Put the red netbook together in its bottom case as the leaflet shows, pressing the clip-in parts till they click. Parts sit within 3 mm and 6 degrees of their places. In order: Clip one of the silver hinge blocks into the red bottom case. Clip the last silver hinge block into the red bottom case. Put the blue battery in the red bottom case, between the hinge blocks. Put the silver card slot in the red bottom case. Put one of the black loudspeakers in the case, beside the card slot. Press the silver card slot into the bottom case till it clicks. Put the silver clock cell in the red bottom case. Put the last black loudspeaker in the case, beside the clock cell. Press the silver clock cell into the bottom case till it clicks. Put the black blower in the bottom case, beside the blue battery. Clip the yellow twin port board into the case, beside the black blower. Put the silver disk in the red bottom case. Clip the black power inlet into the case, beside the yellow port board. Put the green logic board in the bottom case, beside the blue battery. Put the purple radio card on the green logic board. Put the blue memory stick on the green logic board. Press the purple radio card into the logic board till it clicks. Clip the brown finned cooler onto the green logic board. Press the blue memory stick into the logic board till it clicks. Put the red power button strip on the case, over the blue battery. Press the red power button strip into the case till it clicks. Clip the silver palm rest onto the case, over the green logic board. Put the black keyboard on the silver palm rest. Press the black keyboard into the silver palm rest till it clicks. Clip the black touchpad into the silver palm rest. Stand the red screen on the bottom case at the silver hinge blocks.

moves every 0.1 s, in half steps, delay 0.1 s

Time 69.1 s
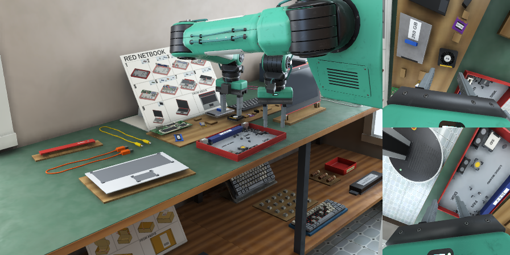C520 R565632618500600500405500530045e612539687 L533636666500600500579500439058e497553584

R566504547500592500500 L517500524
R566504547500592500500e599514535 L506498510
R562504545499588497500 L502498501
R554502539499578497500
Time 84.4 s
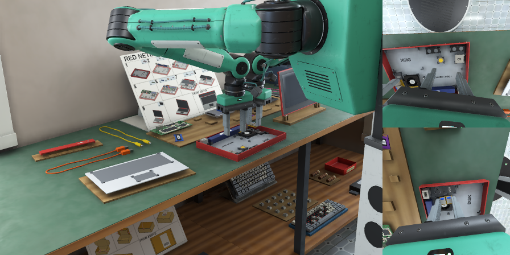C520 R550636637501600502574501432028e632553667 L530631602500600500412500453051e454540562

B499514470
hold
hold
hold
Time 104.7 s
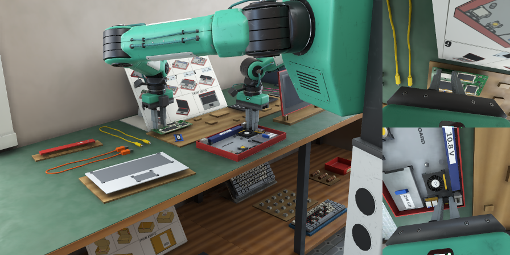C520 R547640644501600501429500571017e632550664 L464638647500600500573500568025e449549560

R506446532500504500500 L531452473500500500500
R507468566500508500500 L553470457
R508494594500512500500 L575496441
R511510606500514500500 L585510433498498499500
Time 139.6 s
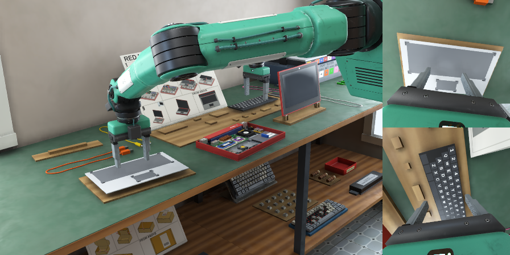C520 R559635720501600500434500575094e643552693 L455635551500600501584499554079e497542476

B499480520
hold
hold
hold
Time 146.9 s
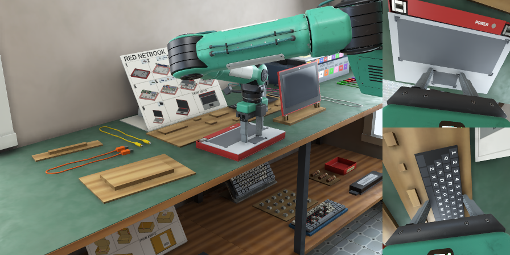C520 R559641719501600501433500574083e642556695 L544639608500600501569499573068e495555534

L501500498498500499506
hold
hold
hold
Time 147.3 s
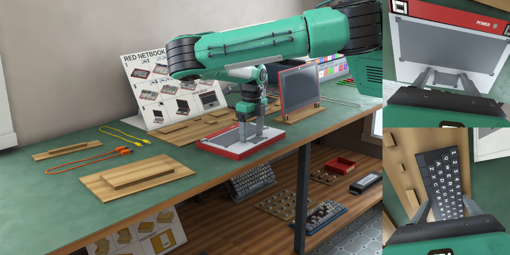C520 R558641720501600501433500574083e643555695 L544639608500600501569499573078e495556534

hold
hold
hold
R503476499 L502480496e497486501
R500456496 L501462489e495476493
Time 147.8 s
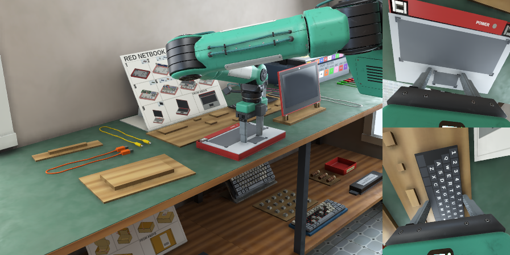C520 R558641720501600501433500574083e643555696 L544639608500600501569499573074e494554534

R497444479499500502500 L500458464e492476467
R491450455 L499470432e491482437
R483466427500498500500 L493486407e494488414
R475490400 L492502397e498492402
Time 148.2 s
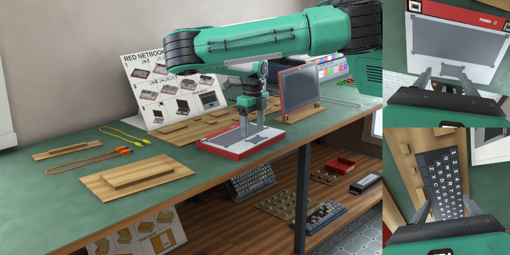C520 R557632716500600501433500574083e645550697 L543632601500600501569500573074e493551526

R472502392500498500500 L493506402
R472506392 L495504417498500499500
R473506390497496501500 L498502438
R474506393 L499502457
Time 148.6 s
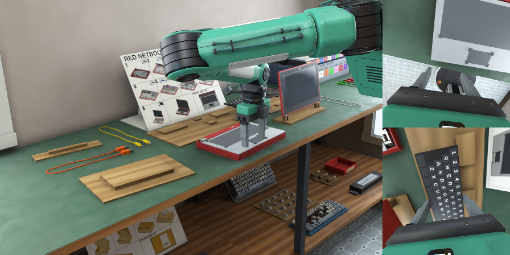C520 R551631690501600501432500573083e638549694 L541632579500600500569499573074e494549502

R474504393 L502500479
R474504393500498500500
R474504393499496502500 L502500501
R474504393
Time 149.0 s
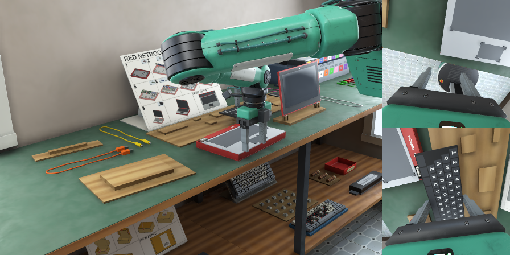C520 R544633667500600501430500571083e629551689 L541633575500600500569500573074e495549499

R475504391497498501500
R475504391498498499500e442506455
R476504393500498500500
R476504393
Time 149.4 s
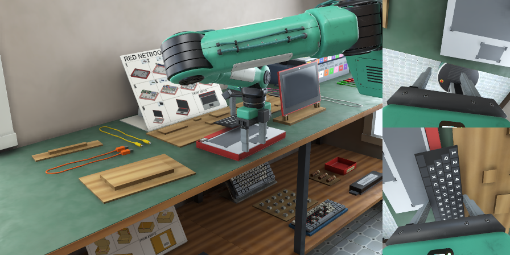C520 R539634647500600500429500570083e620552682 L541633575500600500569500573074e495549499

R478504401499496502500
R480502416
R484500438
R491500460
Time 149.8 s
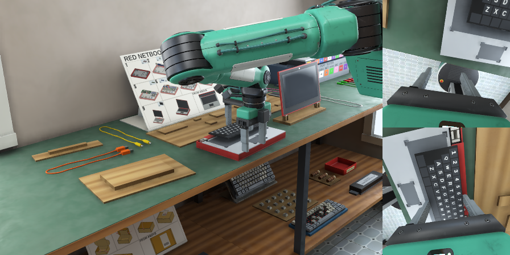C520 R533636626500600500427500569083e610554672 L541633575500600500569500573074e495549499

R497498480
hold
hold
R504498500
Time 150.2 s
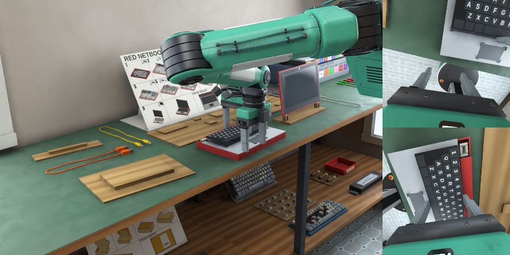C520 R532636620500600500427500569083e607554668 L541633575500600500569500573074e495549500

hold
R505504498501500498500
R507508499502500496500
R507510499
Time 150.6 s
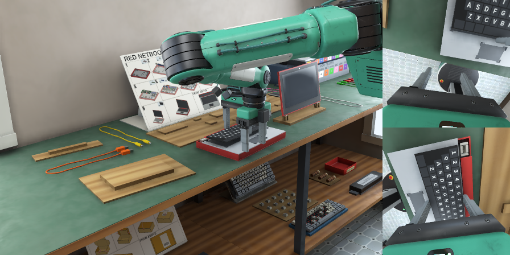C520 R532637620500600500427500569083e607555668 L541633575500600500569500573074e495549500

R504508500503500499510
R503504499502500501506
hold
hold
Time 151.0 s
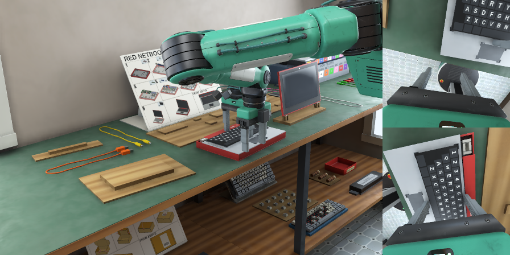C520 R533638620501600502428500569089e606555667 L541633575500600500569500573074e495549500

hold
R502492501
R502486501
R503488499
hold
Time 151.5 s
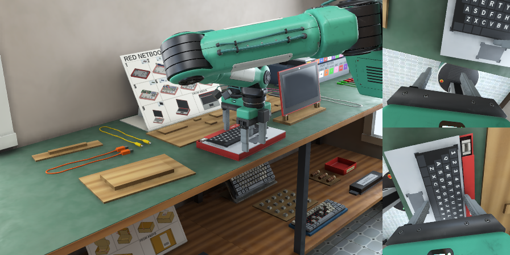C520 R532637620501600502427500569089e606554668 L541633575500600500569500573074e495549500

hold
hold
R505498503
R505498503500500500460
R505498503500500500460
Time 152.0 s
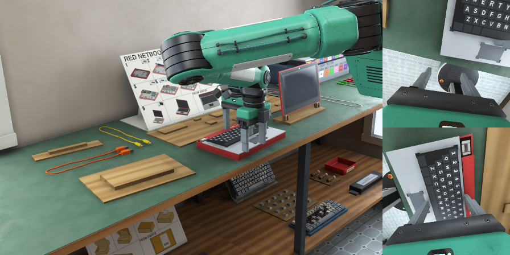C520 R533637620501600502427500569089e607554668 L541633575500600500569500573074e495549500

R504498500500500500460
R503498499500500500460
R503498499500500500466
hold
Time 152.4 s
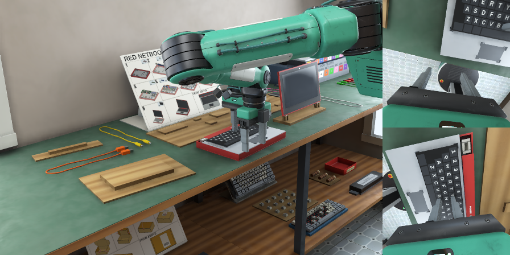C520 R533637620501600502427500569003e607554668 L541633575500600500569500573074e495549500

hold
R502504501
R502512501
R503518499
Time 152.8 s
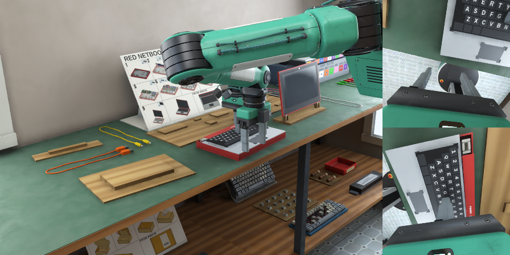C520 R533637620501600501427500569000e607555668 L541633575500600500569500573074e495549500

R504524500
R504534500
R504540500
R504540500
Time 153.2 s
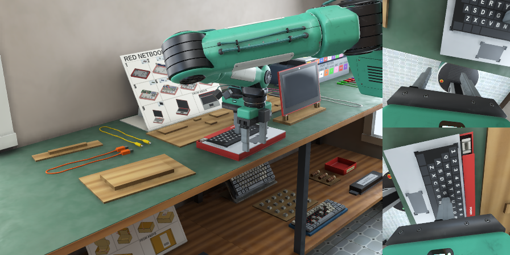C520 R533638620500600502427499569000e607555667 L541633575500600500569500573074e495549500

hold
hold
hold
R504520500
R505498503500502500540 L500496500
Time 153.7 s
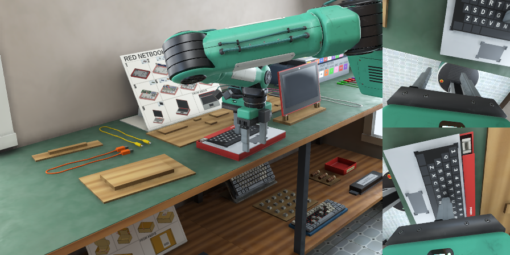C520 R533638620501600501427499569000e607555667 L541633575500600500569500573074e495549500

R508472511500508500540
R513450527500518500540
R528456555500538500540
R539480582500556500526
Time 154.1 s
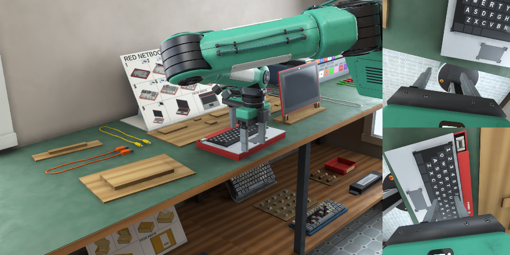C520 R534632624501600501435500576059e611551673 L541633575500600500569500573074e495549499

R542496598500566500500
R542500600499568502500
R542502598499568502500
R544502599498568499500
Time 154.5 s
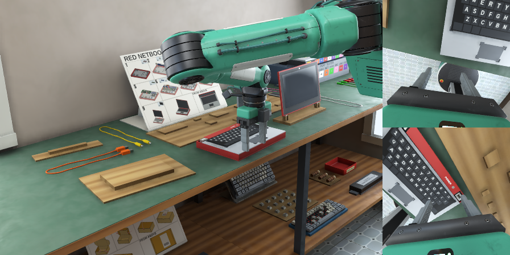C520 R543631645500600501478500598074e625550686 L541633575500600500569500573074e495549499

R544502599498568499500
R543502600500568500500e556492535
R543502600500568500500e558496532
R542500600500566500500e554498527
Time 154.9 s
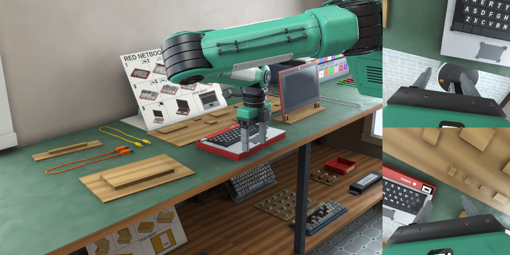C520 R552631667500600500529500596074e639549694 L541633575500600500569500573074e495549499

R544502599500566500500e551502524
R543502600502568501500
R543502600502568501500
R543502600500568500500
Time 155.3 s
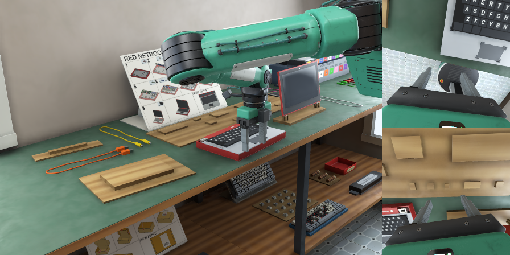C520 R561632689500600500572500569074e651549700 L541633575500600500569500573074e495549499

R542502600500568500500
R542502598501568498500
R542502598501568498500
R543502600502568501500
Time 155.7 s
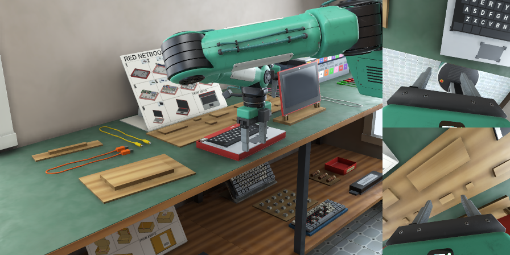C520 R570633710500600500597500524074e659550702 L541633575500600500569500573074e495549499

R543502600502566501500
R543500600500566500500
R542500600500568500500
R541502597503568499500
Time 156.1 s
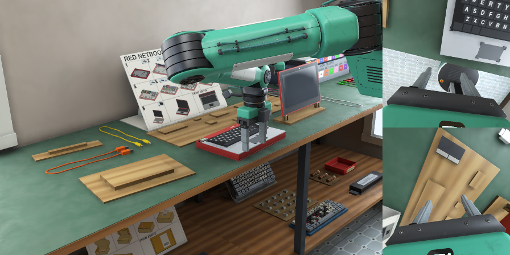C520 R579633732500600500596500474074e663552703 L541633575500600500569500573074e495549499

R539502587503560499500
R534500575502550501500
R526500556500538500500
R516500535501526498500
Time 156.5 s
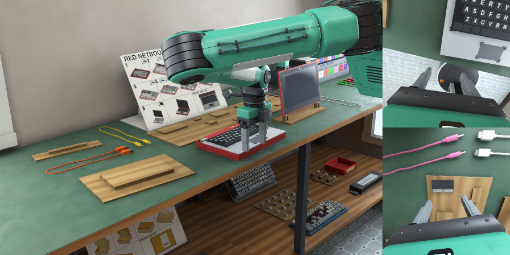C520 R586634750500600501577500436074e662553702 L541633575500600500569500573074e495549499

R509498518503514499500
hold
hold
hold
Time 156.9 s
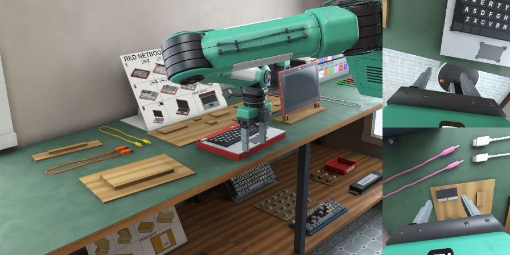C520 R587634754501600501571500429074e661554702 L541633575500600500569500573074e495549499

R502512496
R504526496497500501500
R504532496
R504530497
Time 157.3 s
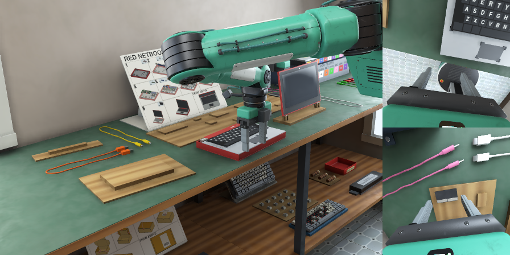C520 R588638754501600500571500429074e660556701 L541633575500600500569500573074e495549499

R501524498
R503518499
hold
hold
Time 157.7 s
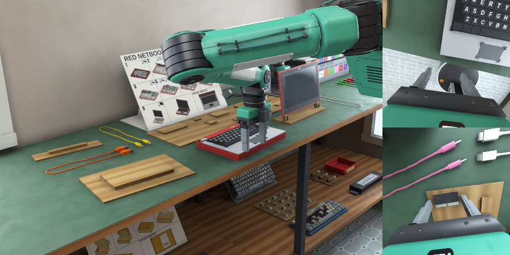C520 R588643753501600500571499429074e659559701 L541633575500600500569500573074e495549499

hold
R501498498500500500480
hold
hold
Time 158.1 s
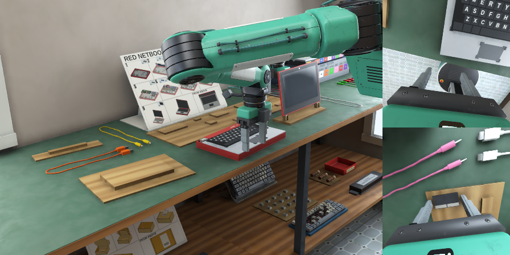C520 R588643753501600500571499429063e659559700 L541633575500600500569500573074e495549499

hold
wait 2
R501478498e496484500
R502456496500498500500
R499438488500494500500
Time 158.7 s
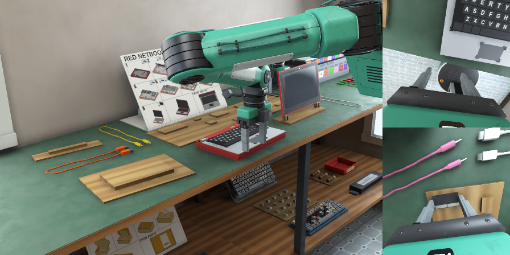C520 R588642753501600500571499429063e659557701 L541633575500600500569500573074e495549499

R495436475500486500500
R480454447499468502500
R469480419498450504500
R462496402498442504500
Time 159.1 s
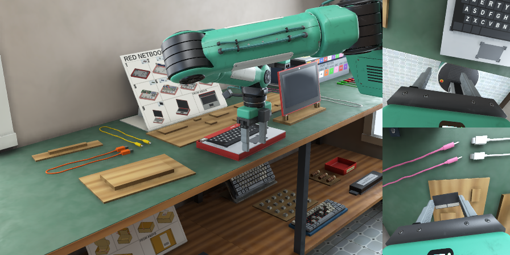C520 R585630745500600500582500443063e665550703 L541633575500600500569500573074e495549499

R462500398497442501500
R460502397497444501500
R460502397496444503500
R460504397495448502500
